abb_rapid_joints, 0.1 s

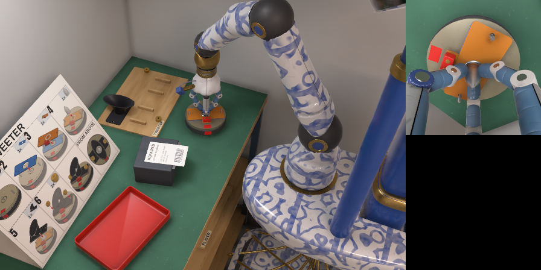R joints -8 24 -32 119 19 42 31, 425 -124 879, 0 2 -100, 39 -92 -2, 15, tips 0 -16 146, 13 7 146, -13 8 146. Torso joints 493. Base. Camera 27 888 1946, 25 -63 -74, -92 -39 1
MoveAbsJ [-7.9,23.7,-31.8,119.5,19.4,42.3,30.7], vmax, fine, tool0;
g_MoveTo 15.4;
Set_thumb [0.0,-16.3,146.3];
Set_index [13.4,7.3,145.5];
Set_middle [-13.2,8.2,145.7];
Set_torso [493.4];
Set_base [0.0,0.0,0.0];

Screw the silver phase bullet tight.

MoveAbsJ [-14.5,25.7,-40.1,119.5,24.8,43.7,56.3], vmax, fine, tool0;
g_MoveTo 0.8;
Set_thumb [0.0,0.8,138.0];
Set_index [-5.3,-3.0,133.8];
Set_middle [6.5,-3.9,133.0];
Set_base [0.0,-0.2,0.0];
